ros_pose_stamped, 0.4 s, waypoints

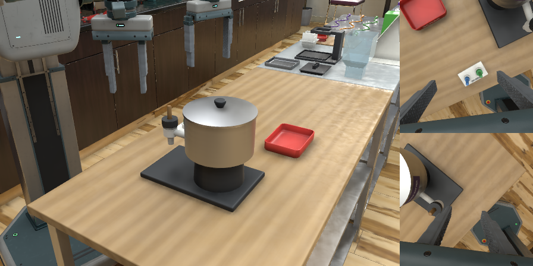R 576 50 247, -1 -1 -100, -64 -77 1, 62. L 507 362 245, 0 0 -100, 0 -100 0, 128. Base. Camera 1357 -352 568, -69 55 -46, 63 78 -1
right_pose: {position: {x: 0.5760, y: 0.0504, z: 0.2471}, orientation: {x: 0.941, y: -0.340, z: -0.004, w: 0.006}}
right_gripper: {position: 0.0615}
left_pose: {position: {x: 0.5070, y: 0.3617, z: 0.2454}, orientation: {x: 1.000, y: 0.000, z: -0.001, w: 0.001}}
left_gripper: {position: 0.1280}
base: {forward: 0.0000, left: 0.0000, turn_left: 0.000}

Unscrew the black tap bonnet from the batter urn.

right_pose: {position: {x: 0.6137, y: 0.1482, z: 0.2495}, orientation: {x: 0.856, y: -0.516, z: 0.000, w: 0.001}}
left_pose: {position: {x: 0.5071, y: 0.3617, z: 0.2454}, orientation: {x: 1.000, y: 0.000, z: -0.001, w: 0.001}}
base: {forward: 0.0001, left: 0.0001, turn_left: 0.000}
